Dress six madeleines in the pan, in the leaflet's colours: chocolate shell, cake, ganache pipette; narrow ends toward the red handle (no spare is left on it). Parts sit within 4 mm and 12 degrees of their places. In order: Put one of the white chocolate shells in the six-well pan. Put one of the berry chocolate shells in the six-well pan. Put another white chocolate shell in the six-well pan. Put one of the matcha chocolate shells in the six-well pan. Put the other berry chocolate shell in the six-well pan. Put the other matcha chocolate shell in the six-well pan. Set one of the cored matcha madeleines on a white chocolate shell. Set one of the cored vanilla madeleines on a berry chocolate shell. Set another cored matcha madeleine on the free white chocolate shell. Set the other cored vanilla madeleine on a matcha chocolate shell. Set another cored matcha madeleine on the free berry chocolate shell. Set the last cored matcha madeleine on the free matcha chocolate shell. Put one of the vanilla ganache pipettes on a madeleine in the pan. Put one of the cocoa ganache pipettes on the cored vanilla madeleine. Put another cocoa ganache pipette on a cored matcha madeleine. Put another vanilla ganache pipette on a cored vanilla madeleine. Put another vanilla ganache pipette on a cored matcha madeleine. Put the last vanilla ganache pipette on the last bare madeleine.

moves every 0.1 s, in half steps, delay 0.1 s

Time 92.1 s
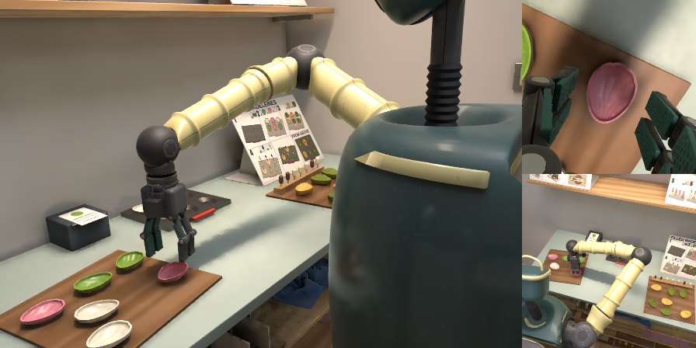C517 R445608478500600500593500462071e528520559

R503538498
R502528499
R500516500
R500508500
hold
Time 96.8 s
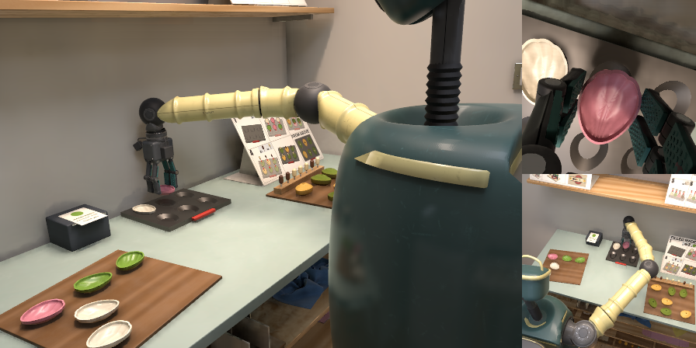C517 R418609594500600500562500579057e535546572

R499536498
R499528498
R499516498
R500510500
R500506500
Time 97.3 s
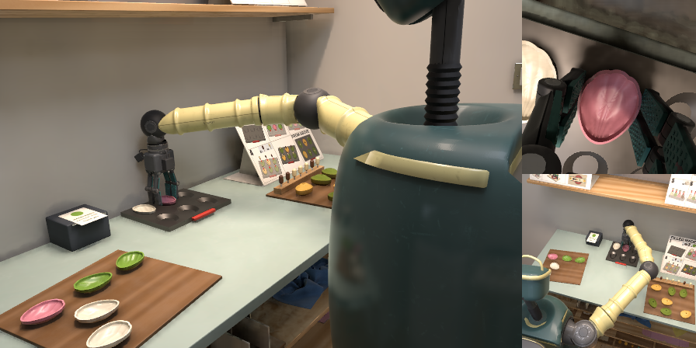C517 R417617594500600500562500579057e535550572

R501504497500502500514
R501500497500500500513
hold
hold
hold
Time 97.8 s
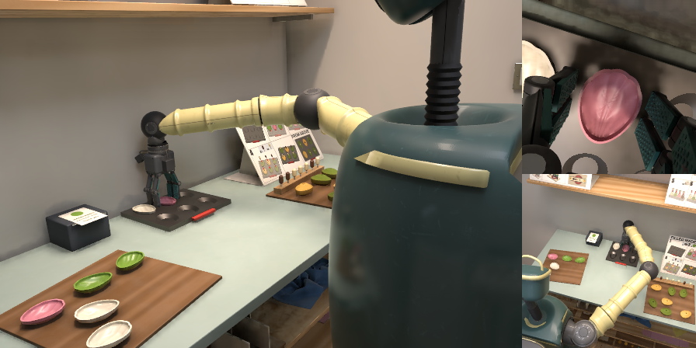C517 R418618594500600500562500579071e535550572

hold
R500484500
R500466496
R500440484500498500500
R499424466500492500500
R497428435500486500500e507468496
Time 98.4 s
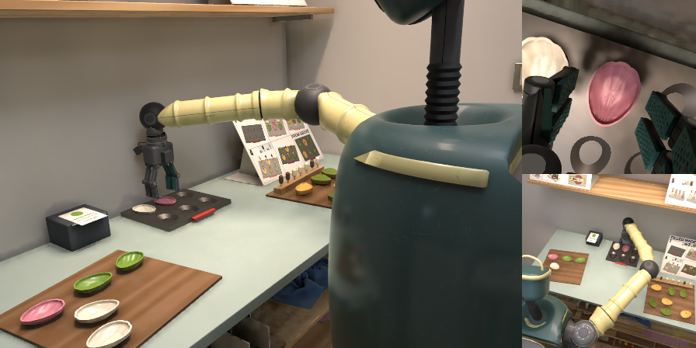C517 R418611593500600500561500579071e536547572

R496444401500478500500e510472497
R497470382500474500500e501482497
R495486376500472500500
R496498373499472498500
R496500369499470498500
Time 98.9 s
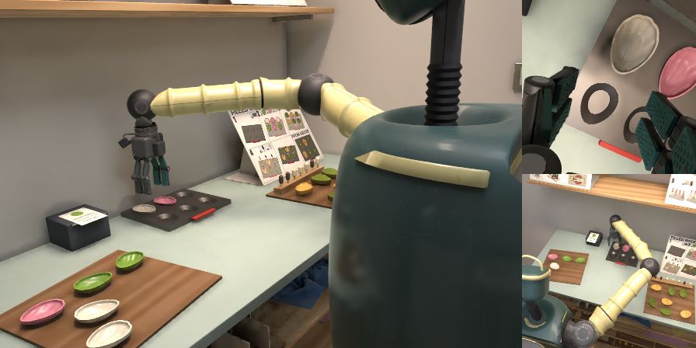C517 R417598567499600501544500590071e537540571

R494500370499470498500
R496500369497470499500
R497500370497472499500
R495500371497472499500
R494500370498470501500
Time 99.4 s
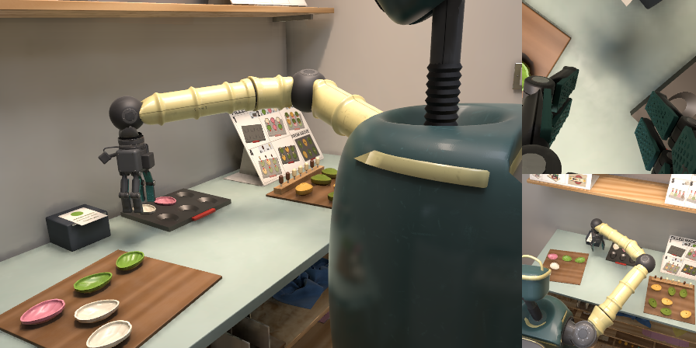C517 R416598528500600501515499599071e530536567

R496500369500470500500e452498472
R497500370499470498500
R495502371497470499500
R495500371498472501500
R497500370500472500500
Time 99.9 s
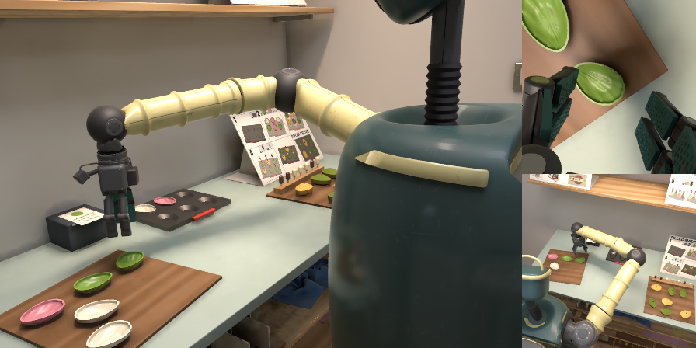C517 R415598492500600500487500599071e517535558

R497500370499470498500
R494502374497470499500
R494506374498472501500
R497514379500472500500
R497524395500474500500
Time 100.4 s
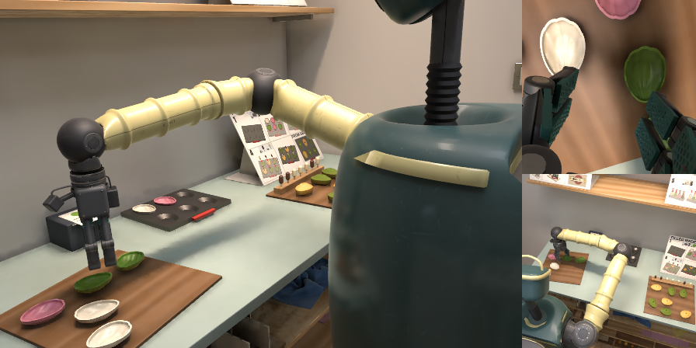C517 R414599460500600500463500593071e500533543

R497530419498476501500
R498528448498482501500
R500520472498490501500
R500508488
hold
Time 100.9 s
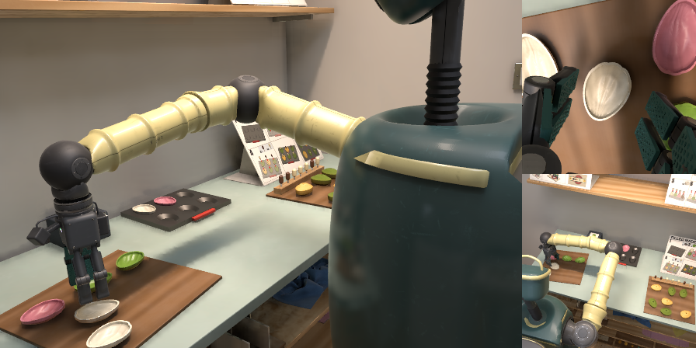C517 R413606441500600500446500584071e489536533

R500500500
hold
hold
R502508499
R503520501500502500500
R501536502500504500500
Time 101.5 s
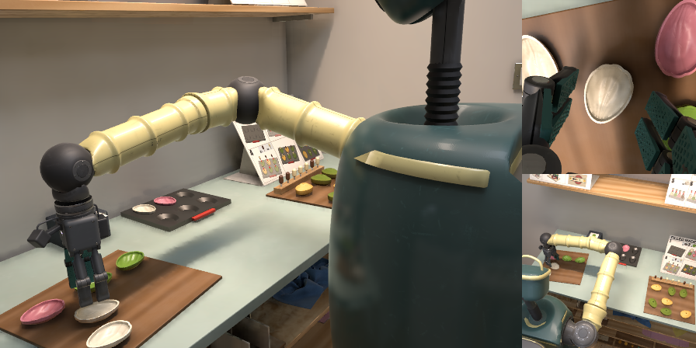C517 R414607441499600500446500584071e489536533

R501544502
R503538501
R502528499
R500516500
R500508500
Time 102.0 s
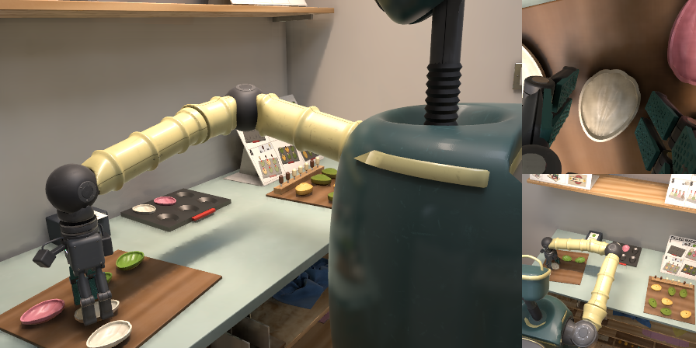C517 R414616441500600500447500585071e488541534

hold
R500502500500500500484
hold
hold
hold
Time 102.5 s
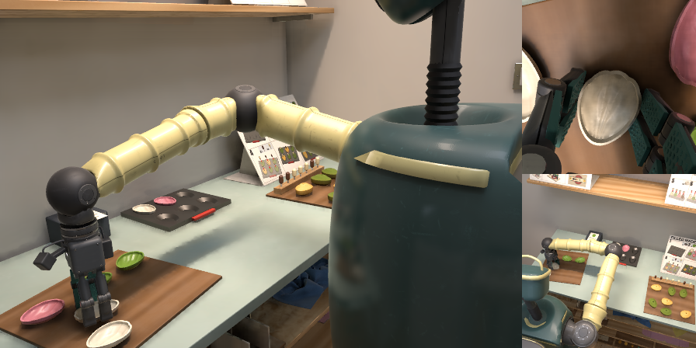C517 R414617441500600500447500585057e488542534

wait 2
R500486500
R501468502
R501442509500502500500e509480504
R501422522502506499500
R507424552500512500500
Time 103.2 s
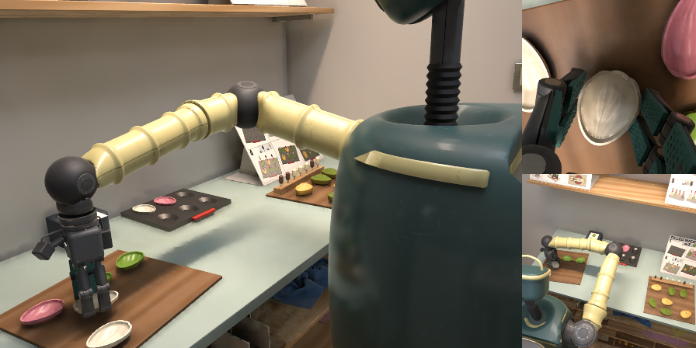C517 R414610442500600500447500585057e489539534

R509436580500516500500
R511458602499520498500
R510480614499524498500
R511494623500526500500
R514498624502524499500
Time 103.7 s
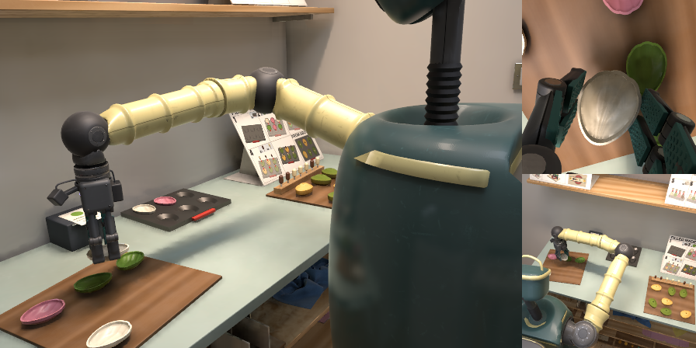C517 R416596464500600499462500593057e503532547

R513498622502524499500
R511500619502524499500
R512500620500524500500
R513500622500524500500
R513500622502526499500
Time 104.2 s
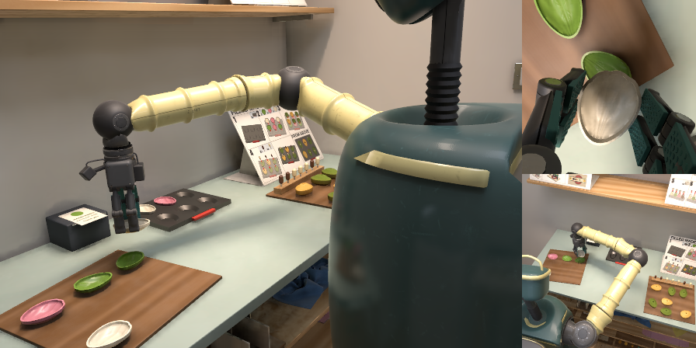C517 R419596498500600499485501599057e521534561

R512500620502526499500e553512532
R512498618503524501500e552516530
R512500620503524501500e549510525
R512498620500524500500
R512498620500524500500
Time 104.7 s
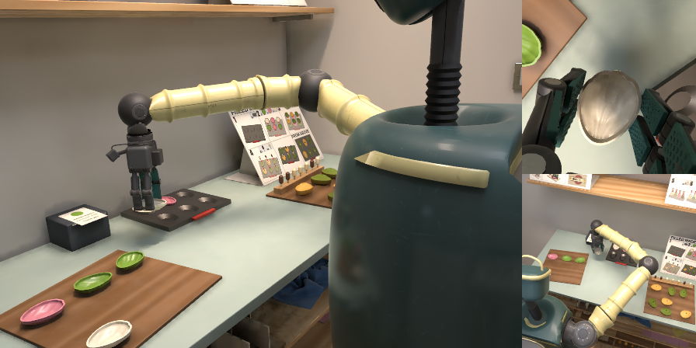C517 R423596532500600500509500600057e536537570

R512500620502524499500
R513500619502524499500
R512500618503524501500
R512500620503524501500
R511498623502526499500
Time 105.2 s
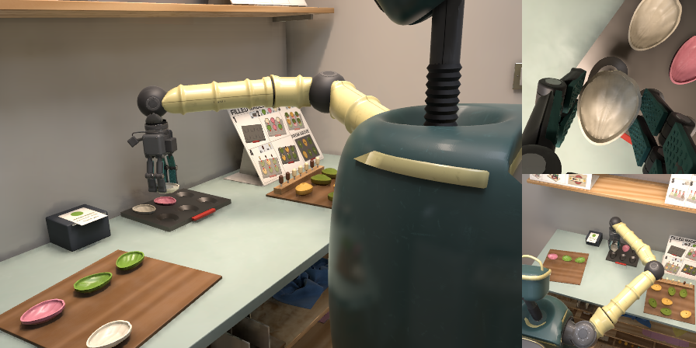C517 R426596562500600499529501596057e545539574

R512500620500526500500
R511508616501524502500
R510516610503524501500
R508526590503522501500
R505532569503518501500
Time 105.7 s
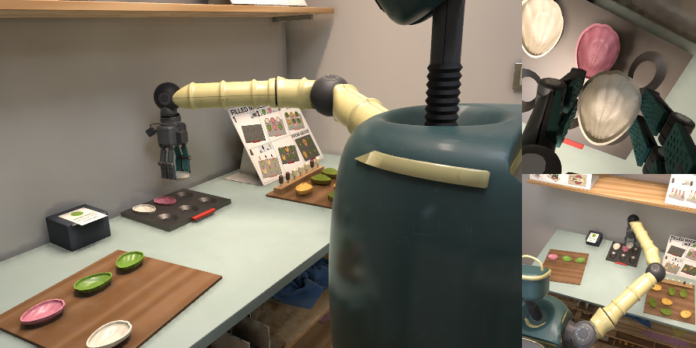C517 R429598598500600499553501585057e547542575

R503528545503514501500e490522503
R501518525502508499500
hold
R499500498
R501498497503500501500
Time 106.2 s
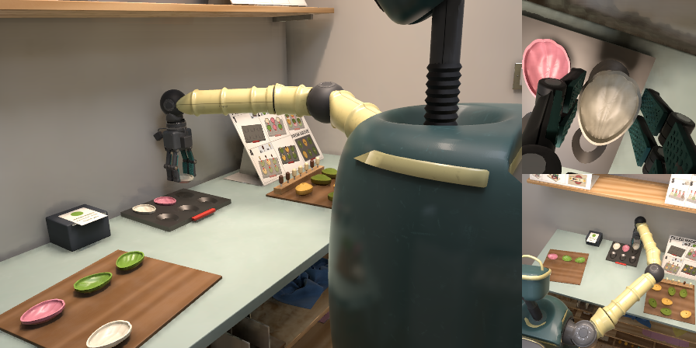C517 R430604610500600499562501579057e545546576

R499498498
R499502498
R499516498
R499532498
R497542499
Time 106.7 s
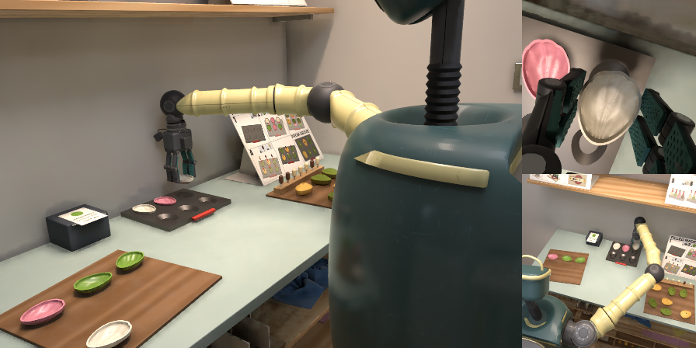C517 R430605610500600500562500579057e545547576

R500544500
R500538500
R500528500
R499518498
R501510497
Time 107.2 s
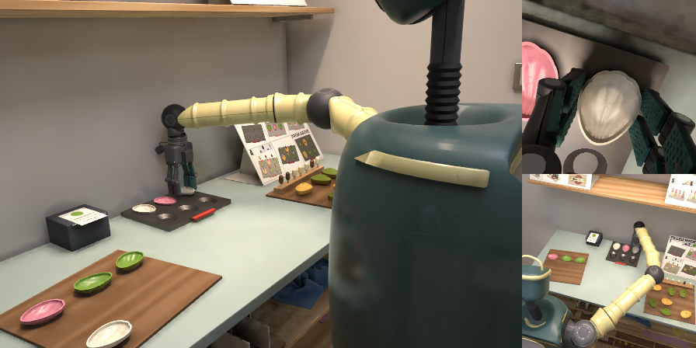C517 R430616610500600500562500579057e545551576

R501506497
R500502500500502500513
hold
R499500498
hold
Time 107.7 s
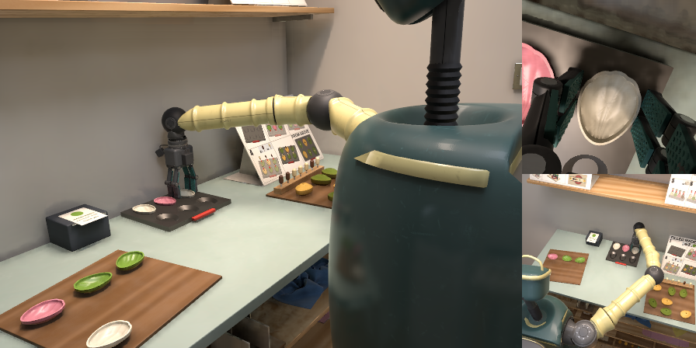C517 R430618610500600500562500578062e545552576

hold
hold
R502484499
R501468497
R497444488500502500500
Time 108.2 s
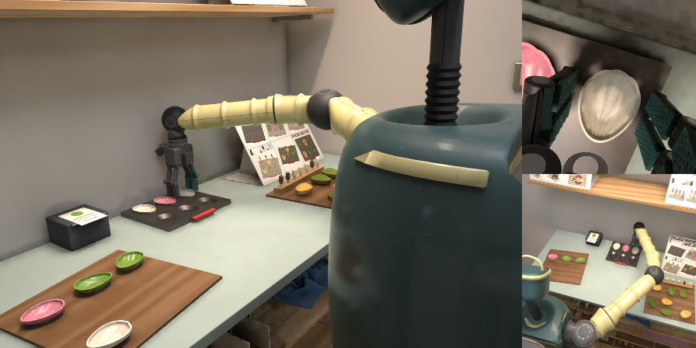C517 R430616610500600500562500578071e545551576

R495426471500506500500
R492424442500514500500
R491440413500522500500
R487464392500526500500
R484482380500530500500
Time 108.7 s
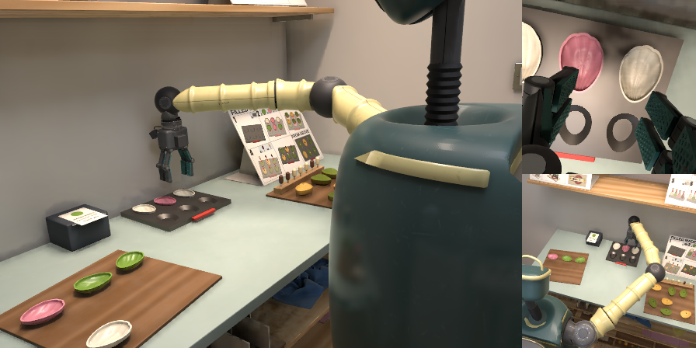C517 R428599595500600501572500569071e547542575

R483496378497530499500
R485498377497530499500e484492493
R486500375497532499500
R485502377498532501500
R484500376500530500500
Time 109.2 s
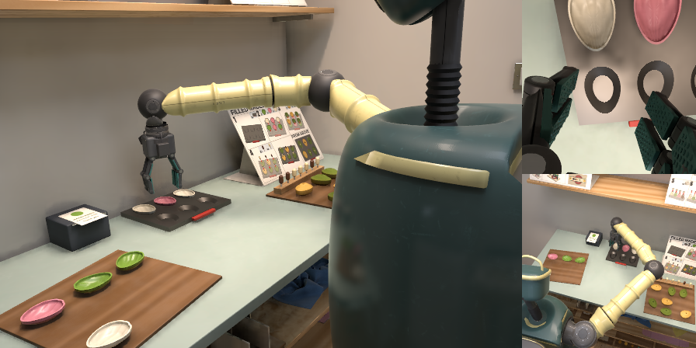C517 R424598562500600501589500546071e544538573

R483500374499530498500
R485500377497530499500
R485500377498530501500
R485500377498530501500
R485502377497530499500
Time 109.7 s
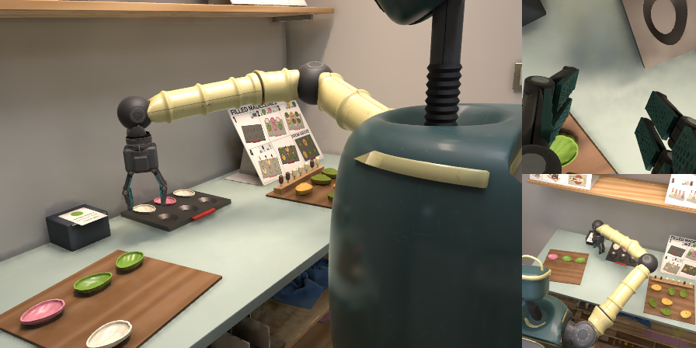C517 R420598529500600501598500518071e535531567

R484508380497532499500
R485516386498530501500e446492466
R489526405500528500500e454498471
R490532427498524501500e461504476
R494526453498516501500e473508485
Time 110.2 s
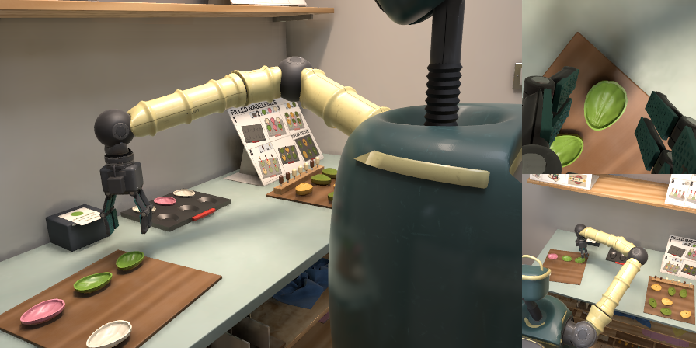C517 R417601501500600501600500492070e521527558

R498518473498510501500e484506493
R499508487
hold
R500498500500500500500
hold
R500500500
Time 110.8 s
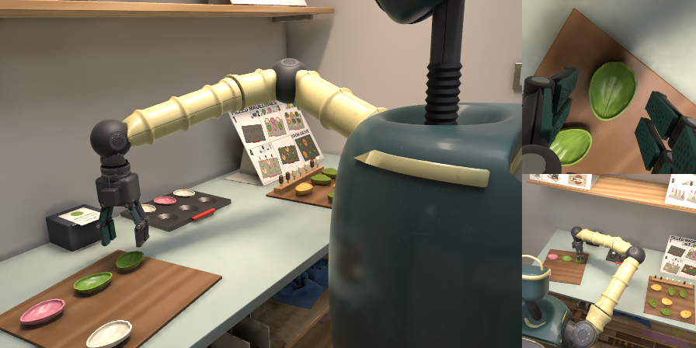C517 R416606494500600500599500483071e517528556

R503510501
R504522500500502500500
R504536500
R503544498
R503538498
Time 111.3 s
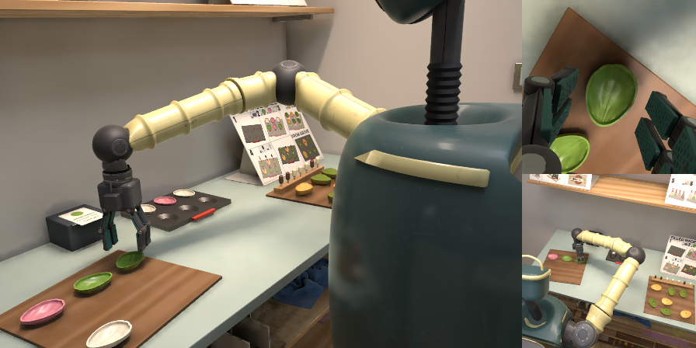C517 R417609494500600500598500482070e517530557

R502526499
R500516500
R500508500
hold
R501500497500502500484
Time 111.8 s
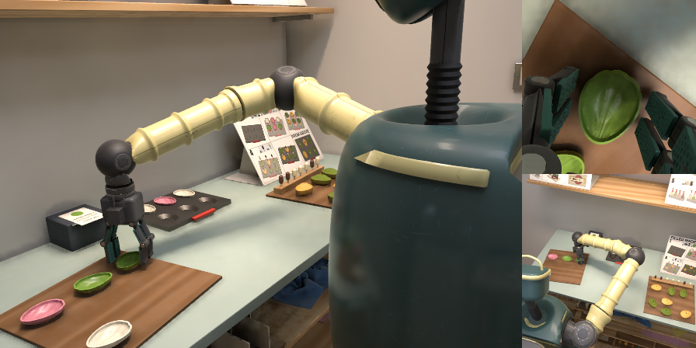C517 R417617494500600500598500482071e516533557

hold
R500502500
hold
hold
hold
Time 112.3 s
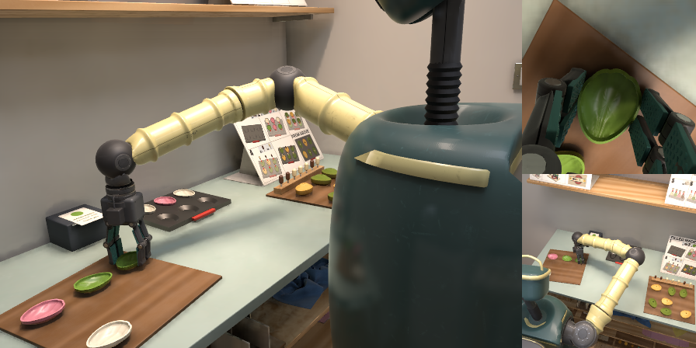C517 R417617494500600500598500481057e516533557

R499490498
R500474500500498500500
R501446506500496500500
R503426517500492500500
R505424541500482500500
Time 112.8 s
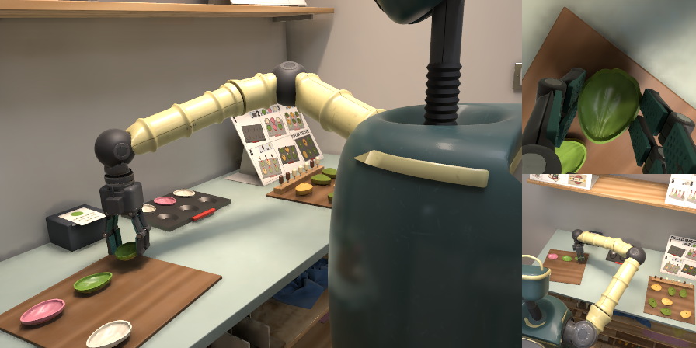C517 R417609495500600500599500484057e517530557

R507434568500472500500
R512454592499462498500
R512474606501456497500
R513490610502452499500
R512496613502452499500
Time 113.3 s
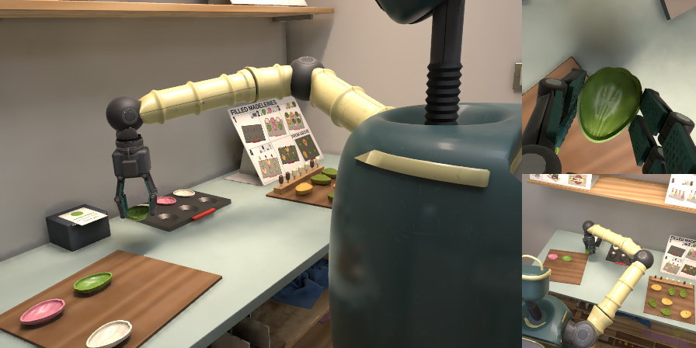C517 R420596515500600499599500512057e529528563

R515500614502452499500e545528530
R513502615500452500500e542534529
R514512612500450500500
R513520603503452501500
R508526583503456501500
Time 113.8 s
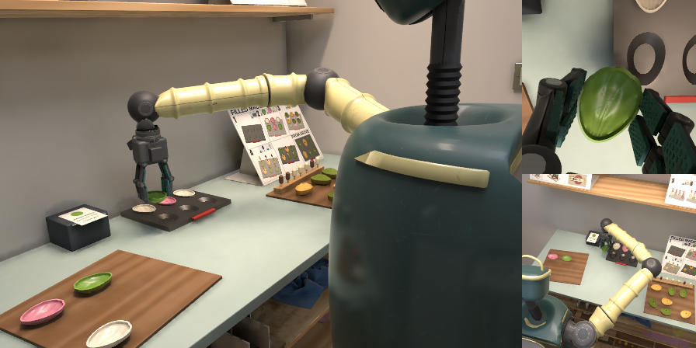C517 R424597549500600499580500560056e540536571

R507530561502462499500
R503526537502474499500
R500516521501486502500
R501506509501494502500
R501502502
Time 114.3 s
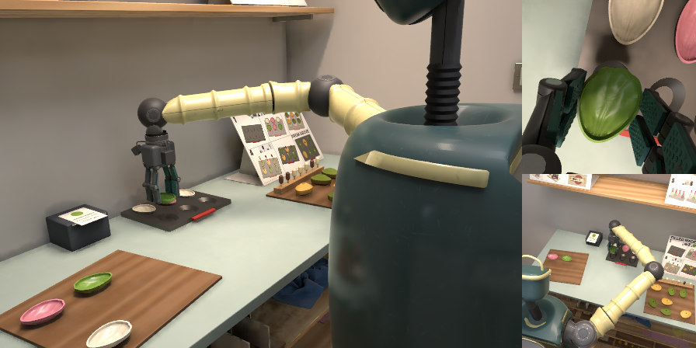C517 R425603562500600499563500578056e544541574

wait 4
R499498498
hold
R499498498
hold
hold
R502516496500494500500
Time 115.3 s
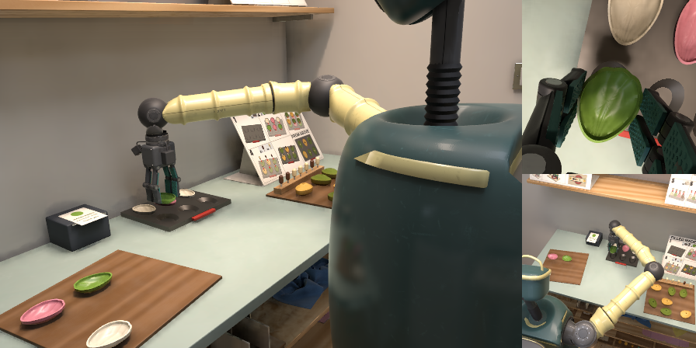C517 R425604562500600500562500578056e544541574

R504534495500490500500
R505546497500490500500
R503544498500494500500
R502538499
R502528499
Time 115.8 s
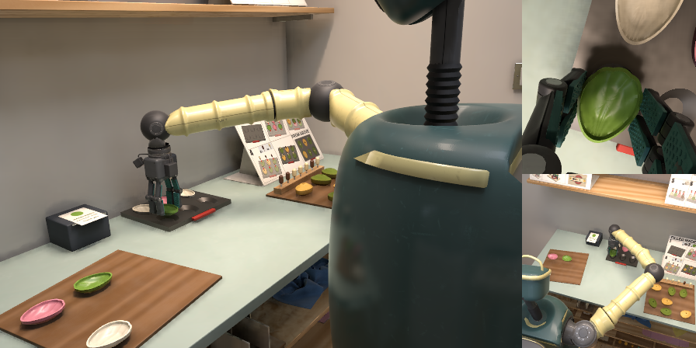C517 R426613561500600500557500582056e544545575

R500518500
R499510498
R499504498
R499502498500498500514
hold
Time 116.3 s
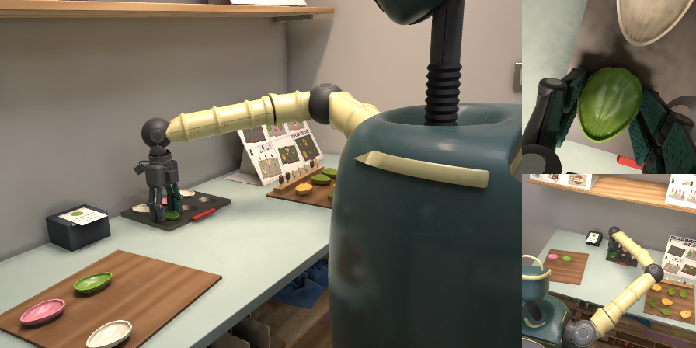C517 R426617561500600500557500582056e544547575

hold
hold
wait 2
R502486499
R501468497500502500500
R496440486500506500500
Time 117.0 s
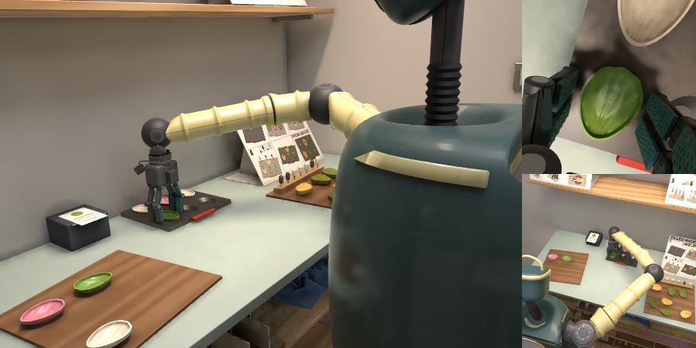C517 R426617561500600500556500583071e544547575

R489424469502512499500
R479428436502522499500
R471446406500534500500e462472478
R466470388500542500500
R463486380500544500500
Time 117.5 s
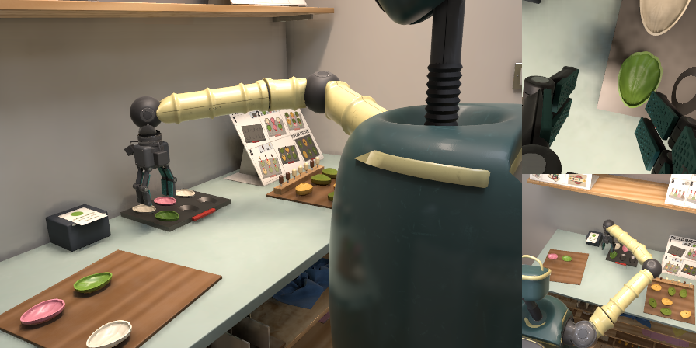C517 R423601551500600500567500574071e540538572

R462494379500544500500
R461498377498546501500
R462500379498546501500
R464500378498546501500
R464500378500546500500
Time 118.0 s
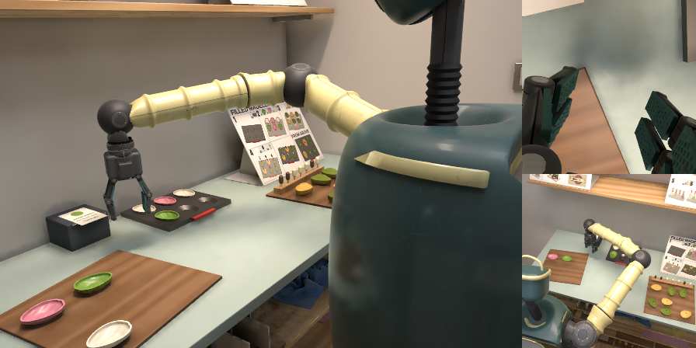C517 R412598515500600500593500536071e522531561

R462500379500546500500
R463500380498546501500
R462500379498546501500
R463500376498546501500
R462500379498546501500
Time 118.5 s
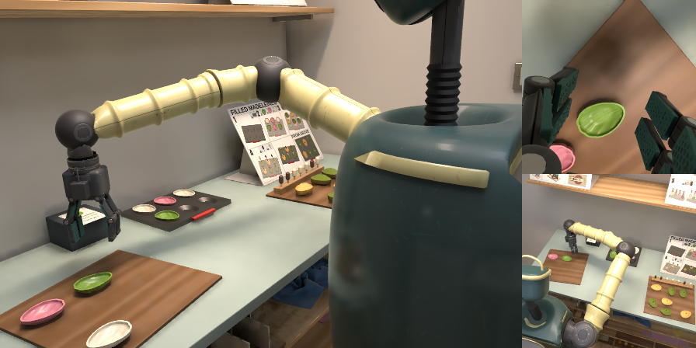C517 R402598482500600500600500492071e503525543

R463506380498546501500
R466514388500546500500
R472524403501542502500
R478530425499536503500
R486528452498526501500
